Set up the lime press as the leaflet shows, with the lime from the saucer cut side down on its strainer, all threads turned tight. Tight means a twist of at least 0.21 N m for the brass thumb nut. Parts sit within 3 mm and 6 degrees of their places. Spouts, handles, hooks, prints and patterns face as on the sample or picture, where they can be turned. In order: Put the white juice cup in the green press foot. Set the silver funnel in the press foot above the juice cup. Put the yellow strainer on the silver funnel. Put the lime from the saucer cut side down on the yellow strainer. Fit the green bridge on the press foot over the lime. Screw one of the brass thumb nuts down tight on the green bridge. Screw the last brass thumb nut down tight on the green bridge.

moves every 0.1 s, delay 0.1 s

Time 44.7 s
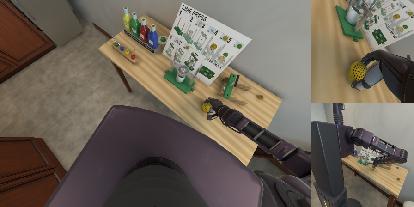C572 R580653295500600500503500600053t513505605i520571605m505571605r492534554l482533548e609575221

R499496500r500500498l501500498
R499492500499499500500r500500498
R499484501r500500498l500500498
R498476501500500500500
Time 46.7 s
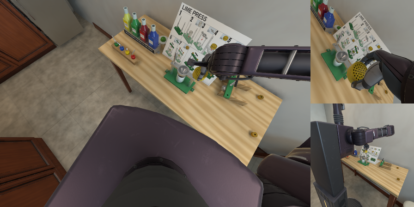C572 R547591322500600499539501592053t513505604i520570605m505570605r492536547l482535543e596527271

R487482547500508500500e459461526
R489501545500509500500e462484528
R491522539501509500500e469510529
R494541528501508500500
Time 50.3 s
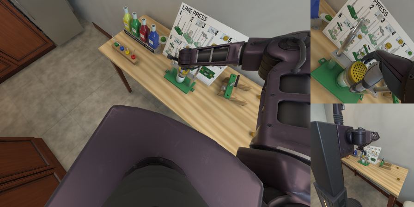C572 R542626346500600500558500581071t513497604i520581605m505581605r492534553l482533547e574546291

R499496500r500499502l500500501
R499493500r500499502l501499503
R499486499
R499480499l500500501
R499472499
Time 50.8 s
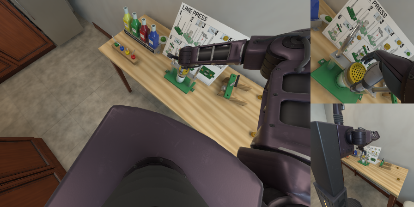C572 R542622346500600500558500581071t513498604i520581605m505581605r492533555l482532550e575542291

R499466499
R499463499
R499464499
R499469500
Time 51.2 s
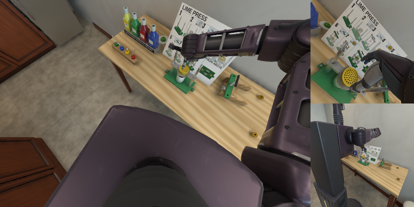C572 R542608346500600500558500581071t513498604i520581605m505581605r492533555l482533550e577532289

R498476500
R498483500
R499489499
hold
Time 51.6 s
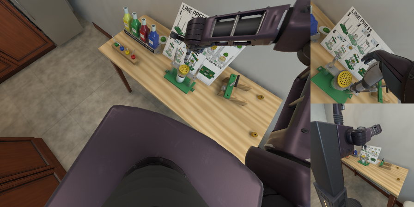C572 R542599346500600500558500581071t513498604i520581605m505581605r492533555l482533550e577528287

hold
hold
R499497500
R499490500e499490500
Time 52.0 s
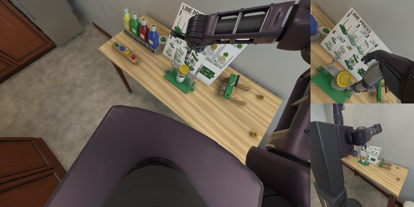C572 R542598346500600500558500581071t513498604i520581605m505581605r492533555l482533550e577527287

R499482500e499482500
R498478499e500478500
R498479499e500479500
R499484499e500483501
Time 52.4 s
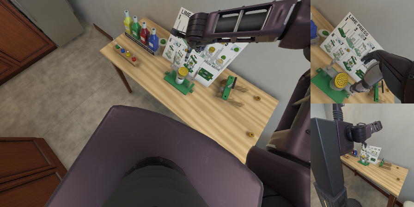C572 R542598346500600500558500581071t513498604i520581605m505581605r492533555l482533550e577527287

R499492500
hold
hold
hold
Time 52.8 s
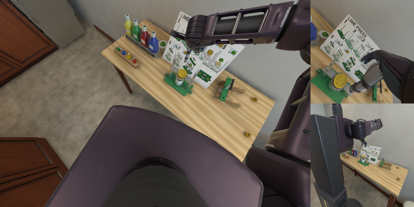C572 R542599346500600500558500581071t513498604i520581605m505581605r492533555l482533550e577527287

hold
hold
B502503502
B506509505
B510516510
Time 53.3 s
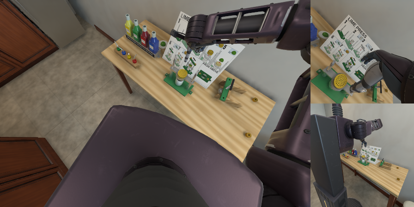C572 R542599346500600500558500581071t513498604i520581605m505581605r492533555l482533550e577527289

B515523514
B519530518
B522536521
B525540524
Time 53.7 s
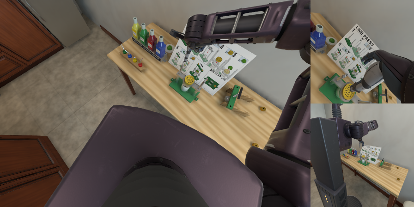C572 R542599346500600500558500581071t513498604i520581605m505581605r492533555l482533550e576527288

B528544527
B531550530
B533554532
B535556534
